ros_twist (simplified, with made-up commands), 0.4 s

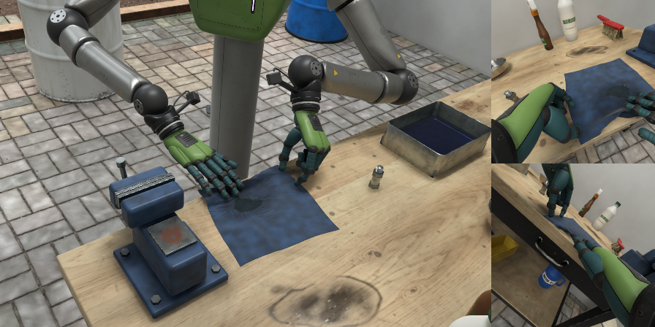R 523 108 862, 12 30 -95, 38 87 32, 27, tips 56 104 74, 27 142 98, 6 150 106, -17 143 100, -40 123 85. L 471 278 917, 33 -25 -91, -61 -79 -1, 26, tips 11 -17 124, 15 -74 125, 6 -44 74, -10 -40 66, -21 -39 60. Camera 1224 361 1518, -77 -19 -62, -30 95 9

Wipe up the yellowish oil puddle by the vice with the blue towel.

right_twist: {linear: {x: 0.061, y: 0.050, z: 0.125}, angular: {x: -0.08, y: 0.23, z: -0.13}}
right_gripper: {position: 0.028}
right_thumb: {thumb_x: 0.000, thumb_y: 0.000, thumb_z: 0.000}
right_index: {index_x: -0.002, index_y: 0.003, index_z: -0.006}
right_middle: {middle_x: -0.010, middle_y: 0.025, middle_z: -0.022}
right_ring: {ring_x: -0.002, ring_y: 0.011, ring_z: -0.010}
right_little: {little_x: 0.000, little_y: 0.000, little_z: 0.000}
left_twist: {linear: {x: 0.032, y: 0.029, z: 0.041}, angular: {x: 0.00, y: 0.00, z: -0.09}}
left_gripper: {position: 0.024}
left_thumb: {thumb_x: 0.014, thumb_y: -0.009, thumb_z: 0.003}
left_index: {index_x: 0.000, index_y: 0.000, index_z: 0.000}
left_middle: {middle_x: 0.000, middle_y: 0.000, middle_z: 0.000}
left_ring: {ring_x: 0.000, ring_y: 0.000, ring_z: 0.000}
left_little: {little_x: 0.000, little_y: 0.000, little_z: 0.000}
